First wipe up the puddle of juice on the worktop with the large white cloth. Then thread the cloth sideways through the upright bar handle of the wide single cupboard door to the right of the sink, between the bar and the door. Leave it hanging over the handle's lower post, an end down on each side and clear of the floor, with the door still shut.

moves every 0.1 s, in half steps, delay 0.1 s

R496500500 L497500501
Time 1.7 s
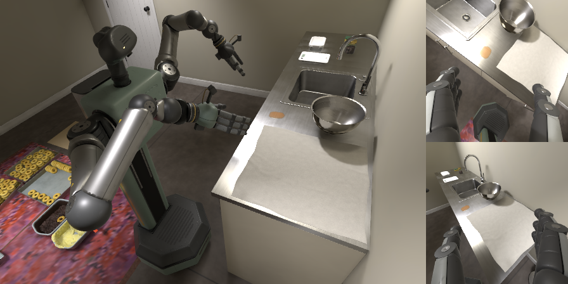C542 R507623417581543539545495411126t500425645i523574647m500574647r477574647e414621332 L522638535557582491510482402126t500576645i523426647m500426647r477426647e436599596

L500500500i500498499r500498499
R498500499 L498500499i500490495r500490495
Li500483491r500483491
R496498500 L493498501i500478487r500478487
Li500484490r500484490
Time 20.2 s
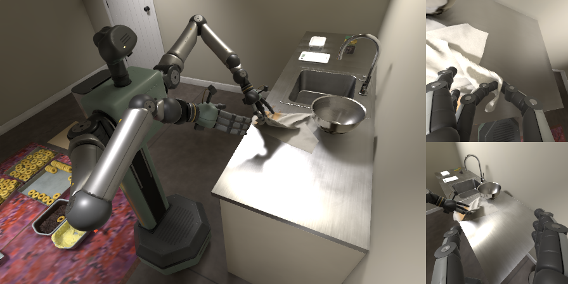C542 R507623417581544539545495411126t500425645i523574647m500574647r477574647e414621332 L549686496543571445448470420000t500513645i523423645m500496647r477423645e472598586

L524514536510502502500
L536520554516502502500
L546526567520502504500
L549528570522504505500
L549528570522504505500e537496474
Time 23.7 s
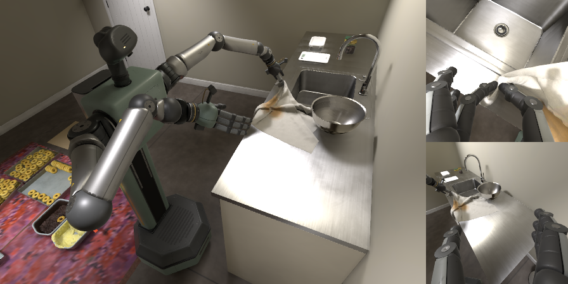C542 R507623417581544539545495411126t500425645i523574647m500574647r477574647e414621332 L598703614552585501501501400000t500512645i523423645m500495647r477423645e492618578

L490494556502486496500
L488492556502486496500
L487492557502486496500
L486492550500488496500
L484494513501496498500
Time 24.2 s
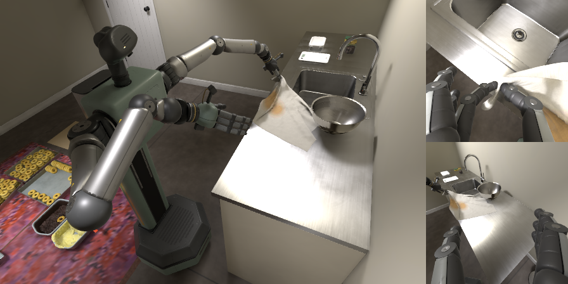C542 R507623417581544539545495411126t500425645i523574647m500574647r477574647e414621332 L596702630554584508514500401000t500512645i523423645m500495647r477423645e492624578

L484494472500504500500
L481492442501512503500
L479494424500518504500
L482494413500520504500
L482494406500522504500
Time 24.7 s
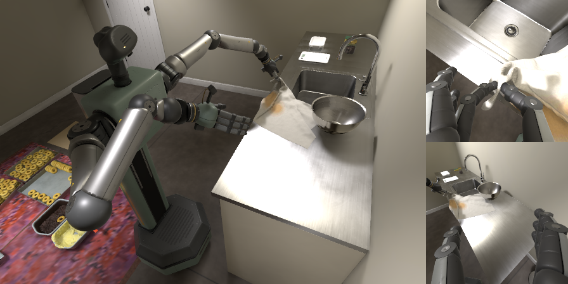C542 R507623417581544539545495411126t500425645i523574647m500574647r477574647e414621332 L592702615553585502502501400000t500512645i523423645m500495647r477423645e486615582

L480492405500522504500
L480494405500522506500
L480494405500522506500
L482494408498522504500m500532480
L482492408498522504500m500531480e501482492
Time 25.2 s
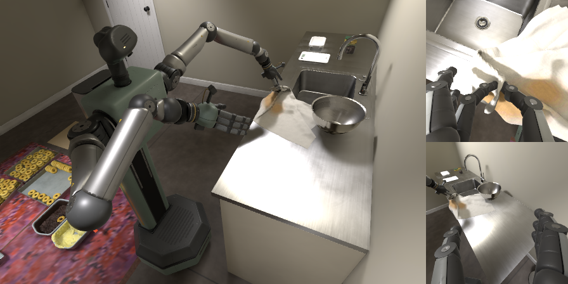C542 R507623417581544539545495411126t500425645i523574647m500574647r477574647e414621332 L588701589548587492482501402000t500512645i523423645m500495647r477423645e483605581

L479494405498522506500
L476492406497520503500
L470490404495518502500
L467486406493516501500
L462484404489514500500
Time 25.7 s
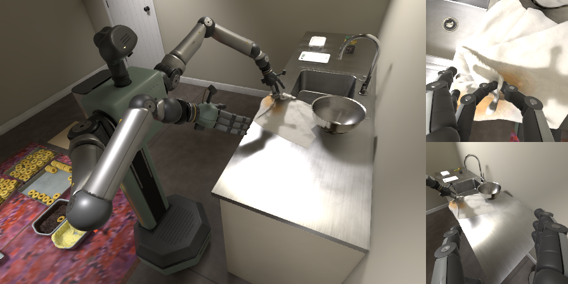C542 R507623417581544539545495411126t500425645i523574647m500574647r477574647e414621332 L581699563543588481464498407000t500512645i523423645m500495647r477423645e481599580

L458482407488510497500
L454480407486508497500
L449478403484508498500
L448478405484508498500
L451478409484506496500
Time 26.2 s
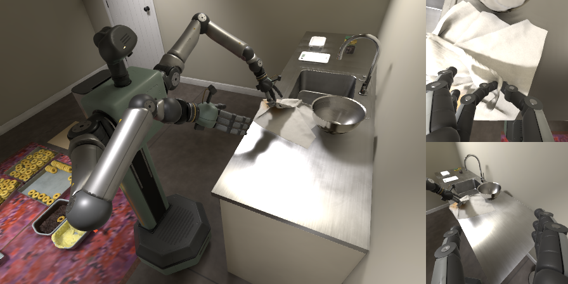C542 R507623417581544539545495411126t500425645i523574647m500574647r477574647e414621332 L569694537543584467457487411000t500513645i523423645m500495647r477423645e474595582

L449478408484506496500
L449478408484506496500
L450480406484506498500
L450480406484508498500
L449478408484508496500
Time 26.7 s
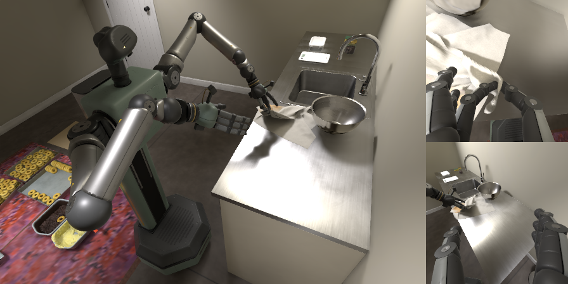C542 R507623417581544539545495411126t500425645i523574647m500574647r477574647e414621332 L556689511544576452451476416000t500513645i523423645m500495647r477423645e471595585

L454482418486506497500
L463486437488504497500
L478490463492502499500
L490494483
hold
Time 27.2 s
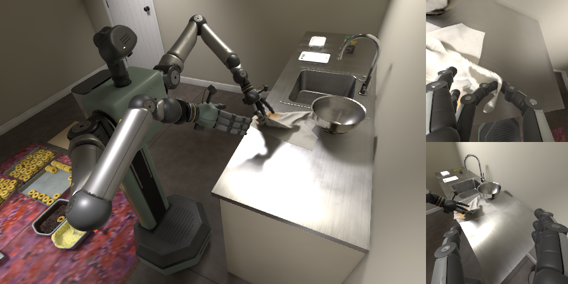C542 R507623417581544539545495411126t500425645i523574647m500574647r477574647e414621332 L549686496544571445448470420000t500513645i523423645m500495647r477423645e472598586

L497498501500502500500
hold
hold
hold
hold
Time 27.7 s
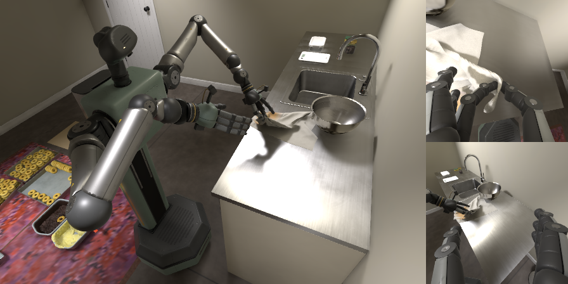C542 R507623417581544539545495411126t500425645i523574647m500574647r477574647e414621332 L549686496543571444447470421000t500513645i523423645m500495647r477423645e472598586

hold
hold
hold
hold
Ri500504499r500504499
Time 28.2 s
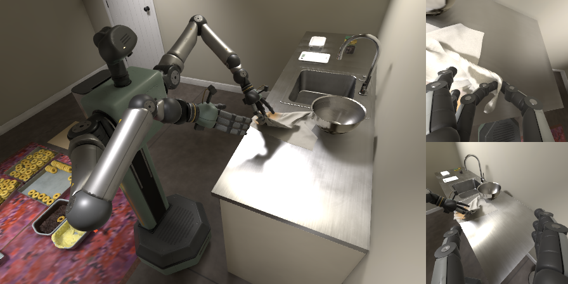C542 R507623417581544539545495411126t500425645i523574647m500574647r477574647e414621332 L549686496543571444447470420000t500513645i523423645m500495647r477423645e472598586

Ri500512494r500512494
Ri500518490r500518490
Ri500519489r500519489
Ri500514491r500514491
Ri500512491r500512491
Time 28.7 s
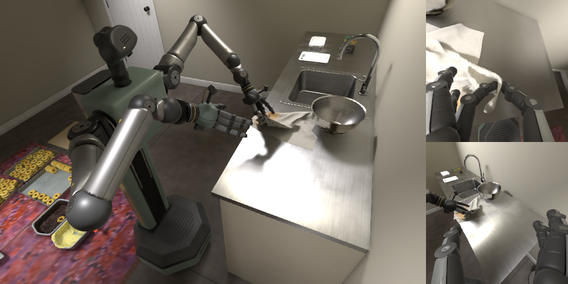C542 R507623417581544539545495411126t500424645i523595636m500574647r477595636e414621332 L549686496543571444447470420000t500513645i523423645m500495647r477423645e472598586

Ri500508493r500508493
Ri500506495r500506495
R496500498t500501500m500499500 L495500502
R502512490506502502500t500505500m500496500 L477504508495500502500
R511530479514506503500t500508500m500492500 L457512515490502504500
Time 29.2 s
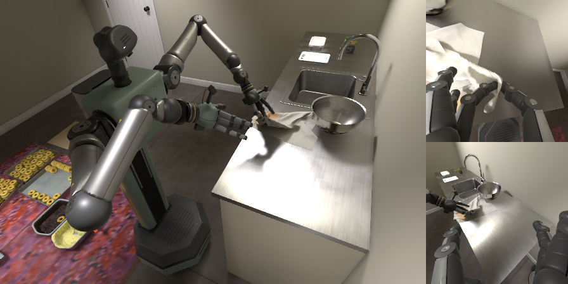C542 R508624416581544539545497411126t500426645i523603629m500572647r477603629e414622331 L547687497543570443448468421000t500513645i523423645m500496647r477423645e470598586

R518548466523510507500t500510500m500490500 L434522523482504508500
R523564455529512510500t500511500m500490500 L416528530476506512500
R521576450530514510500t500509500m500490500 L408530535473506513500
R515586448532514511500t500508500m500489500 L405532537473504513500
R508590449530512510500t500506499m500489499 L407540531473502513500t500478489m500533479
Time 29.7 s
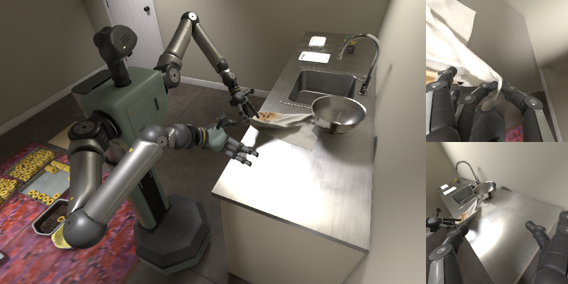C542 R514643404582541541533525409099t500440646i523603629m500557647r477603629e404640327 L525694505534560428449447432000t500513645i523423645m500496647r477423645e460594589

R501592451527512507500t500506499m500489499 L410550524474500515500t500476488m500535477
R495594455525510508500t500506500m500490500 L422566511476494521500t500479490m500531481
R489592459525510508500t500507500m500489500 L437578496480488522500t500479489
R483594463525510508500t500508500m500489500 L451588482486484524500
R474596468523508507500t500509500m500488500 L462592471489482526500
